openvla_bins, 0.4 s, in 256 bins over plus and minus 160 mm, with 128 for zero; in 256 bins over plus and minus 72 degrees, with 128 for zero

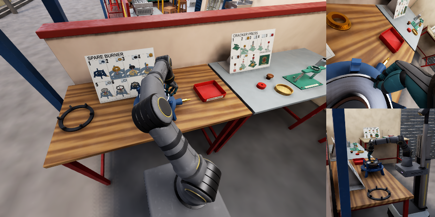R 30 -84 737, -33 67 66, 90 2 44, 0, tips 13 34 104, 18 42 105, 4 43 104. Base. Camera 1456, 0 -64 -77

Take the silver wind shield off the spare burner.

129 120 119 129 131 125 1 128 128 128 128 128 128 128 128 128 128 128 128
